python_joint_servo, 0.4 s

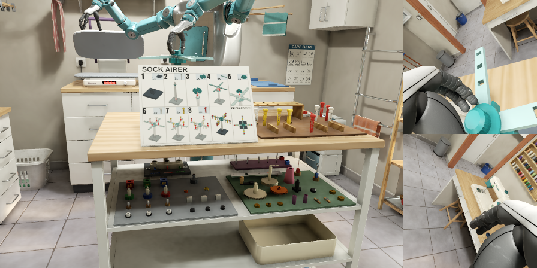R joints 21 68 26 97 70 -99 -3, 389 -551 1312, 0 0 -100, 100 0 0, 96, tips 15 -12 123, 21 106 124, 4 106 125. L joints 119 42 -124 127 58 -61 91, 434 156 1195, -1 -1 -100, -100 8 1, 48, tips 15 -15 124, 24 -78 125, 7 -78 126. Torso joints 499. Base. Camera 1560 1115 1208, -78 -56 -27, -59 81 2
right.servo_j([0.358, 1.189, 0.459, 1.692, 1.222, -1.730, -0.053])
right.gripper.move(0.096)
right.move_thumb(0.015, -0.012, 0.123)
right.move_index(0.021, 0.106, 0.124)
right.move_middle(0.004, 0.106, 0.125)
left.servo_j([2.076, 0.735, -2.160, 2.218, 1.010, -1.063, 1.588])
left.gripper.move(0.048)
left.move_thumb(0.015, -0.015, 0.124)
left.move_index(0.024, -0.078, 0.125)
left.move_middle(0.007, -0.078, 0.126)
torso.move(0.499)
base.move(0.000, 0.000, 0.000)

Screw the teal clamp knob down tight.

right.servo_j([0.361, 1.191, 0.457, 1.692, 1.223, -1.731, -0.051])
left.servo_j([1.989, 0.431, -2.043, 2.023, 1.311, -1.607, 2.378])
left.move_thumb(0.016, -0.015, 0.124)
left.move_index(0.024, -0.079, 0.125)
left.move_middle(0.007, -0.079, 0.126)
